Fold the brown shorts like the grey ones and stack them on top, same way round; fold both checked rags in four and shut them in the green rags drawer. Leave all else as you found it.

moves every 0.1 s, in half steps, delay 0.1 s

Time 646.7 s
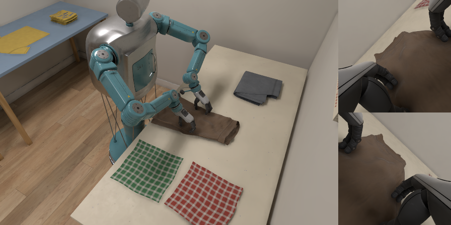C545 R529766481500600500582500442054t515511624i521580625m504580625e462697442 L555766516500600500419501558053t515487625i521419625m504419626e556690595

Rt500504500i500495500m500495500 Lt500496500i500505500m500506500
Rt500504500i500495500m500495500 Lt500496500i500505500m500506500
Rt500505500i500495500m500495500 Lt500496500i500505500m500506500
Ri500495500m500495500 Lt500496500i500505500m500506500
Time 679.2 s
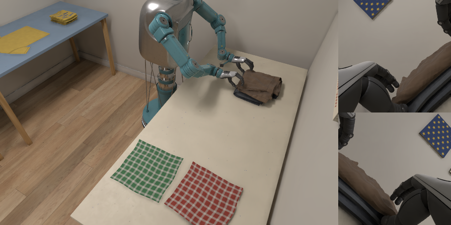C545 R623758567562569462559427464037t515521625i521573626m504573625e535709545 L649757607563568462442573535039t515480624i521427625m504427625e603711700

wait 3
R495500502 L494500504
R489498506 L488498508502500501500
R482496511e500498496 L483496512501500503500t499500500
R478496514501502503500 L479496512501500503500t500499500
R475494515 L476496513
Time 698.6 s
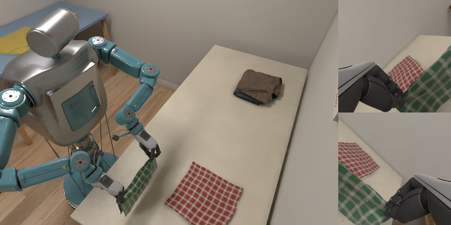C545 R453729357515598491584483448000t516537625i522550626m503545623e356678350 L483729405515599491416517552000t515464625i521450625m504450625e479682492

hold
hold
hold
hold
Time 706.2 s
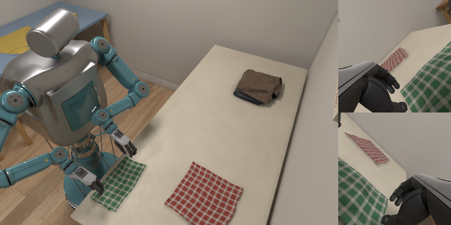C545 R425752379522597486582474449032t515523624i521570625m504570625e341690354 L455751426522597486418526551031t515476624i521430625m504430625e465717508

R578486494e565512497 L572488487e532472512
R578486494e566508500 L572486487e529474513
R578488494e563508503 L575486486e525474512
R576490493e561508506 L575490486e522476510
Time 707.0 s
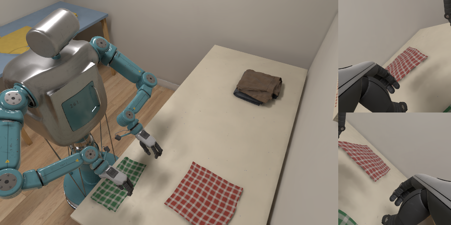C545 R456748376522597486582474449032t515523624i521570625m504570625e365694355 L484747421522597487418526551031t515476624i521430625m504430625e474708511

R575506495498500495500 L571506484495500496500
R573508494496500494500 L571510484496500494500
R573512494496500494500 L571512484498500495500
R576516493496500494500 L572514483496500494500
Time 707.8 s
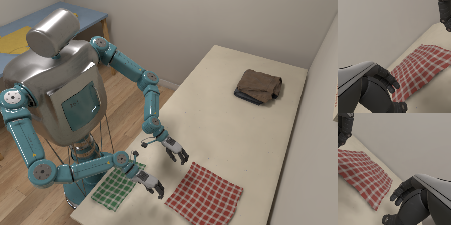C545 R490753373528594482580467450032t515523624i521570625m504570625e392699370 L517753414528594482420533550031t515476624i521430625m504430625e475704506

R569526494 L567524483496500494500
R567528493498500495500 L565528484
R563528492 L560530484497500497500
R542532491497500497500 L541530488
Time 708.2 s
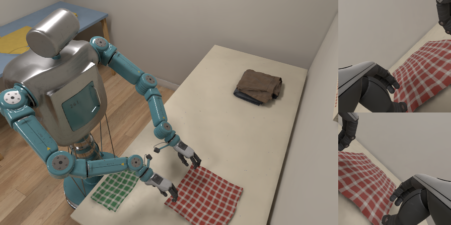C545 R505758372531593481579464451032t515523624i521570625m504570625e403700382 L532758410531593481421536549031t515476624i521430625m504430625e472703496

R521532492 L519530491
R506522496 L507520494
hold
hold
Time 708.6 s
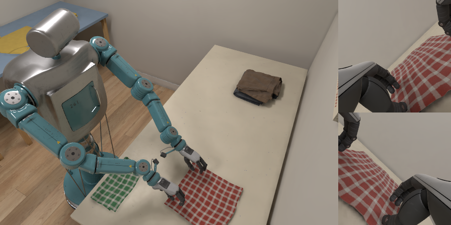C545 R510763371532593480579462451032t515523624i521570625m504570625e407702389 L536763409531593480421537549031t515476624i521430625m504430625e468702490

hold
R501506498 L500506500
R501510498 L500510500
R500510500 L498512499
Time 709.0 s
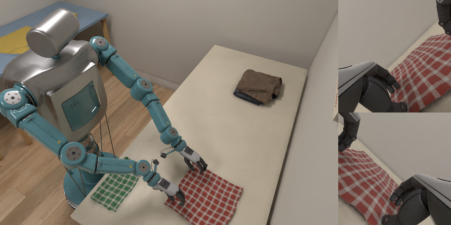C545 R510765371532593480579462451032t515523624i521570625m504570625e407702389 L536764409532593480421537549031t515476624i521430625m504430625e468702489

R500510500 L500510500
L500506500
hold
Lt500502501
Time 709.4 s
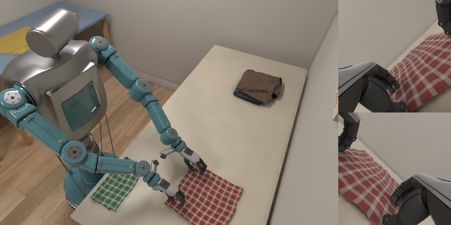C545 R510765371532593480579462451031t514525624i521570625m504570625e408702390 L536765408531593480421537549030t515475624i521430625m504430625e467702488

hold
R498506499 L499504502
R495506502t501498501 L496504505
R489504506 L490504508t501503501
R481504513t501496501 L481504513t500504501e515510538
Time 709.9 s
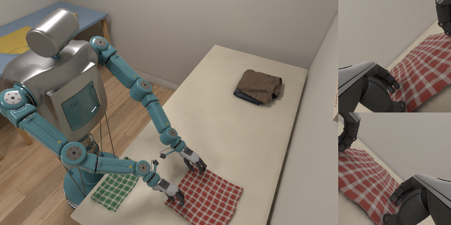C545 R509765371532593480579462451029t515527624i521570625m504570625e407703390 L535765409531593480421537549029t515474624i521430625m504430625e467703489

R475504517t501495501 L474504519t500505501e518512546
R472504518t500494501 L470504521t500506500e516514547
R472504518e477502474 L470504521
R472504518t500494501 L471504520t500506500
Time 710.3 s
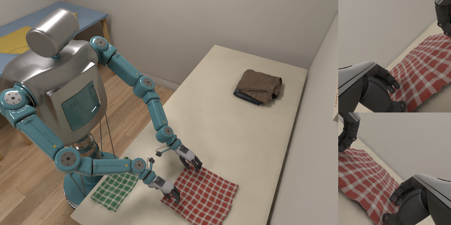C545 R503765375532592480578462451029t516526624i521570625m504570625e401704383 L529765413532593480421537549030t515475624i521430625m504430625e471706500

R472504518t500493500 L471504520t500506501
R472504518 L470504521
R472504518 L470504521
R472504518t499494501 L471506520
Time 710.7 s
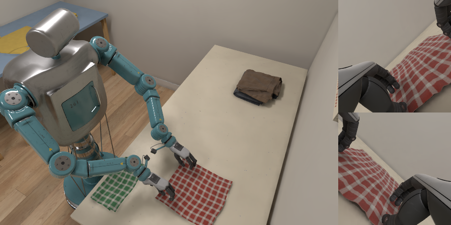C545 R498765378532592480578462451032t516524624i521570625m504570625e398705380 L524765416532593480421538549032t515476624i521430625m504430625e472708505

R472504518 L471506520
R472504518 L470506521
R472506518 L470506521
R472506518 L470506521e502504525
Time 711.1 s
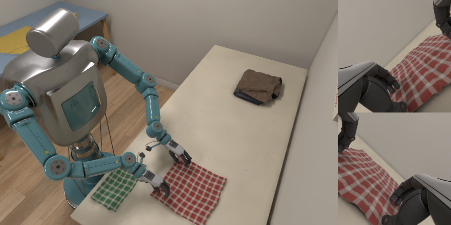C545 R492765382532592480578462451033t515523624i521570625m504570625e392707377 L517765421532593480421538549031t515476624i521430625m504430625e472711513

R470506517t499496501 L470506521
R469506519 L470506521
R469506519 L471506520t499506501
R472506518e487502490 L471506520
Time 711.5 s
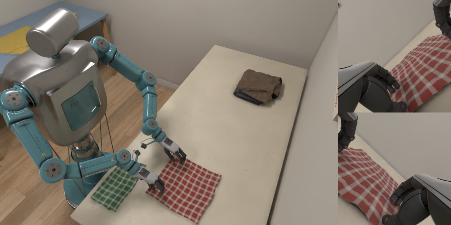C545 R486765386532592480578462451032t515524625i521570625m504570625e388709375 L511765425532593480421538549031t515476624i521430625m504430625e472712518

R472506518 L470506521
R472504518t500495500 L470506521
R472504518 L471506520
R476506513t501495500 L475506517
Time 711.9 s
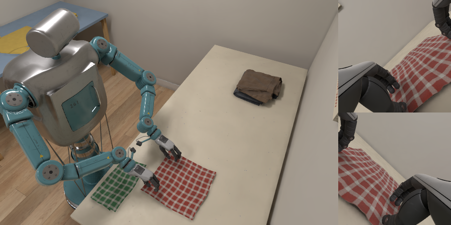C545 R481765390532592480578462451033t514523624i521570625m504570625e386709374 L505765429532593480421538549031t515476625i521430625m504430625e471714523

R482506509t501496501 L483506514
R490504507 L491506509
hold
Lt500506500
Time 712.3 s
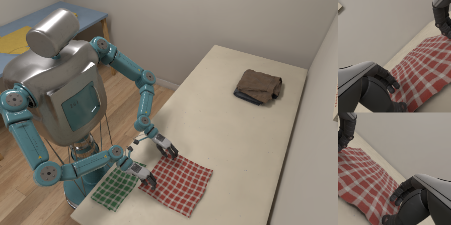C545 R478765391532592480578462451032t515523625i521570625m504570625e384710373 L503765430532593480421538549032t515476624i521430625m504430625e471714524

Rt500496500
R499502502t500493500i500503500m500503500 L499504502t500509500i500497500m500498500
R499490502501500503500t500489500i500506500m500506500 L499490502502500501500t500513500i500494500m500494500e509490500
R501472498504500506500t500488500 L502472501503500503500t500514500
R504452486507500510500t500494500 L512454499507500510500t500507500
R505444474510500516500t500501500 L522444499510500516500t500497500
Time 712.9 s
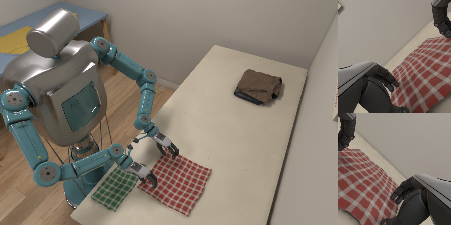C545 R479761391529594482580465450048t515513625i521576625m504576625e385709372 L503761431530594481421535550049t515488624i521425625m504424625e473712524

R509440467514500522500t500504500e513444471 L530440501514500522500t500494500
R511442466515500525500t500504500e519440473 L533440500515500525500
R511442461515500525500 L535442501517500525500t500497500
R510448463517500525500 L535448501517500525500
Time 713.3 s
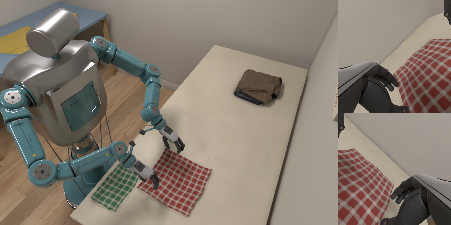C545 R480749384514599491584483448045t515516625i521576625m504576625e387698367 L509749431515599491416517552045t515484624i521424625m504424625e479703523

R508456468514500522500t500501500 L529456498512500521500
R506468478510500516500 L521468498508500517500
R503484488 L511484501505500509500
R502494496
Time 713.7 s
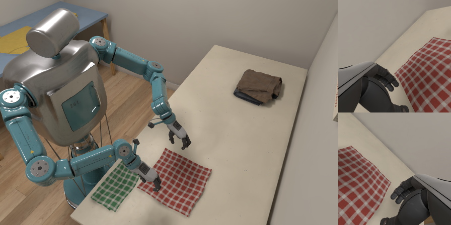C545 R481740378500600500585500447044t515517625i521576625m504576625e391689365 L514740431500600500415500553044t515483624i521424625m504424625e483694518

hold
hold
hold
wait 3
R508512497 L507512494
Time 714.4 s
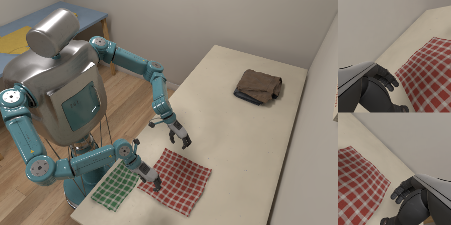C545 R481740378501600500585499447044t515517625i521576625m504576625e391689365 L514740431500600500415500553044t515483624i521424625m504424625e483695518

R518526495 L514526489
R530540492 L522540481e495506478
R537548491 L528550478499500497500e491508472
R537554491499500497500 L531554477
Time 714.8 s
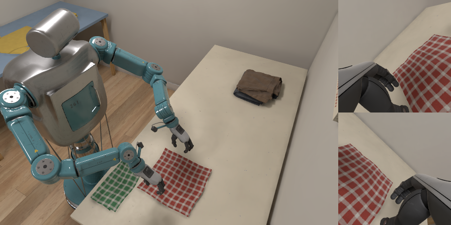C545 R485747377500600500585500447044t515517625i521576625m504576625e394691367 L517747429500600500415500553044t515483624i521424625m504424625e482696515

R533556491 L527556479
R530558492 L524556480
R528556493 L522556481
R517548497498500499500 L514548489
